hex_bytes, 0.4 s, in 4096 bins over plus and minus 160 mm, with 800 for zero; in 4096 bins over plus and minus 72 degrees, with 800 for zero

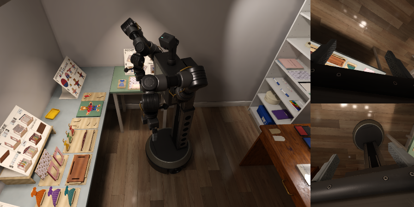R -114 869 1072, 0 100 0, -31 0 95, 110. L -18 783 589, 0 100 0, 31 0 -95, 110. Base. Camera 1318, 0 71 71, 100 0 0

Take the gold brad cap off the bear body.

800800800800800800000800800800800800800000DED7686A9
